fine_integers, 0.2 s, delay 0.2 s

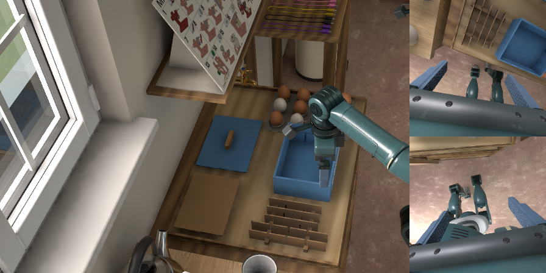R 247 -150 353, 0 0 -100, 0 -100 0, 110. L 521 187 293, 0 0 -100, 0 -100 0, 110. Base. Camera 565 1163 1428, 17 -67 -72, -99 -12 -11
24665,-14964,35324,-31400,7,-13,11000,52094,18711,29281,-31412,-16,-10,11000,0,0,0

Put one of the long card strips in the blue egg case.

24647,-14967,35326,-31405,4,0,11000,52076,18703,29289,-31417,-15,3,11000,7702,3590,252
